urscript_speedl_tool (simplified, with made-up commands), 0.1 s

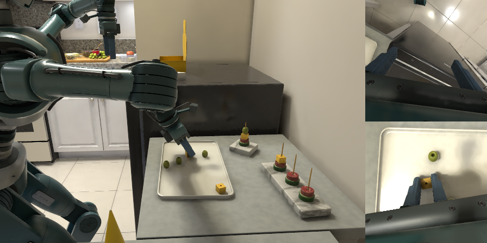R 22 405 814, 47 87 16, 31 0 -95, 22. L -286 122 1097, 0 100 0, -40 0 92, 110. Base. Camera 430, 0 35 94, 100 0 0

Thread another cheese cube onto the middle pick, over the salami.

right: speedl(in_tool([0.000, 0.000, 0.000, 0.00, 0.00, 0.00]), a=5)
right: rq_move(214)
left: speedl(in_tool([0.000, 0.000, 0.000, 0.00, 0.00, 0.00]), a=5)
left: rq_move(0)
set_base([0.000, 0.000, 0.00])
